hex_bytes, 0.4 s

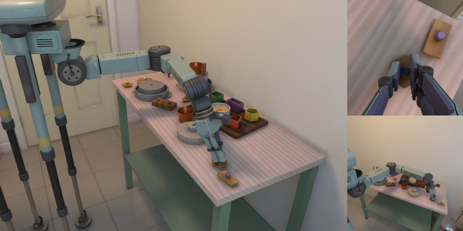R 159 610 833, 36 90 -25, -57 0 -82, 14. Base. Camera 650, 0 48 88, 100 0 0

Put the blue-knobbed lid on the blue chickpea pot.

85C7F173F800800800EC5800800800
